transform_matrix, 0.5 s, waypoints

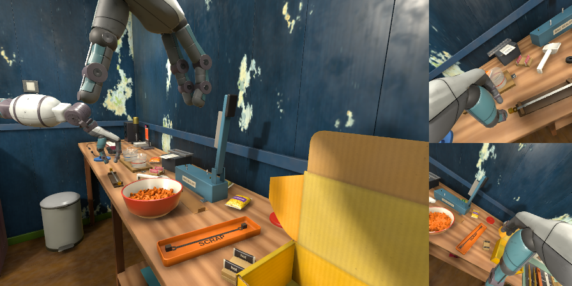R 577 -353 359, 0 0 -100, 100 0 0, 119, tips 21 -14 152, 30 130 154, 6 130 155. L 665 458 68, 0 -1 -100, -100 -5 0, 8, tips 22 -38 153, 23 -78 155, 8 -54 93. Base. Camera 472 -652 345, 58 79 -18, 81 -59 2
right matrix: 0.000 1.000 0.000 0.577 1.000 0.000 0.000 -0.353 0.000 0.000 -1.000 0.359; gripper: 0.119; thumb: 0.021 -0.014 0.152; index: 0.030 0.130 0.154; middle: 0.006 0.130 0.155
left matrix: 0.047 -0.999 -0.001 0.665 -0.999 -0.047 -0.007 0.458 0.007 0.001 -1.000 0.068; gripper: 0.008; thumb: 0.022 -0.038 0.153; index: 0.023 -0.078 0.155; middle: 0.008 -0.054 0.093
base: 0.000 0.000 0.000

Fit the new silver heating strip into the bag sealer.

left matrix: 0.044 -0.999 -0.003 0.660 -0.999 -0.044 -0.006 0.448 0.006 0.003 -1.000 0.036; gripper: 0.007; index: 0.024 -0.078 0.155; middle: 0.008 -0.054 0.092
